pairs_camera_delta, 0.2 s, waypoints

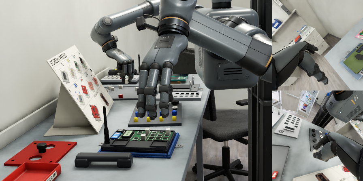R -42 -50 1727, 7 96 28, 80 11 -59, 0, tips 16 35 124, 25 59 126, 6 44 69, -13 41 61. L 45 25 811, 8 98 20, 41 -22 88, 96, tips 17 13 122, 29 -106 123, 6 -107 125, -18 -107 121. Base. Camera 460, -6 -97 -23

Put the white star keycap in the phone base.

R: position x=+9 y=+16 z=-66 rotation rx=+0.6 ry=-0.6 rz=+0.5 thumb thumb_x=+1 thumb_y=+6 thumb_z=-1 index index_x=-1 index_y=-6 index_z=-2 middle middle_x=+0 middle_y=+0 middle_z=+0 ring ring_x=+0 ring_y=+0 ring_z=+0 | L: position x=+0 y=+0 z=+0 thumb thumb_x=+0 thumb_y=+0 thumb_z=+0 | base forward=+0 left=+0 turn_left=+0.0
